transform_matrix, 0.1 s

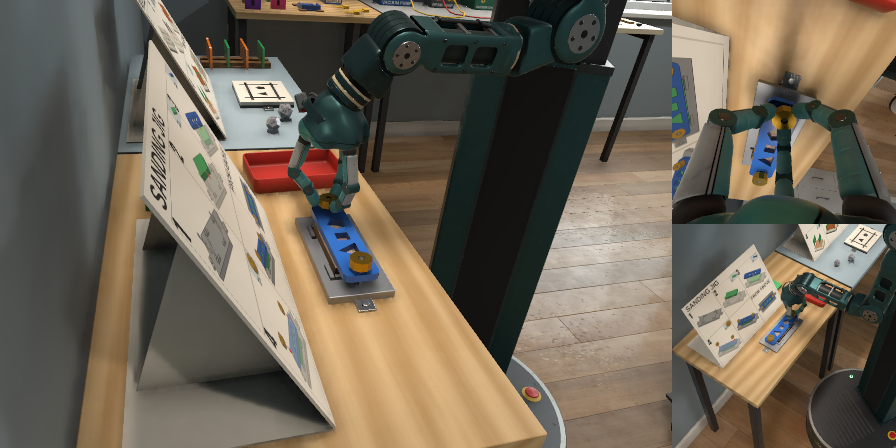R 253 -305 55, 0 1 -100, -28 96 0, 22, tips 0 -19 151, 17 10 151, -17 10 151. Base. Camera 949 -176 432, -85 -14 -51, -21 97 9
matrix: -0.961 -0.275 0.005 0.253 -0.275 0.961 0.006 -0.305 -0.006 0.005 -1.000 0.055; gripper: 0.022; thumb: 0.000 -0.019 0.151; index: 0.017 0.010 0.151; middle: -0.017 0.010 0.151
base: 0.000 0.000 0.000

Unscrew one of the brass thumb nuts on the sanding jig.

matrix: -0.950 -0.312 0.005 0.254 -0.312 0.950 -0.002 -0.306 -0.004 -0.004 -1.000 0.057; thumb: 0.000 -0.020 0.151; index: 0.018 0.010 0.151; middle: -0.017 0.009 0.151
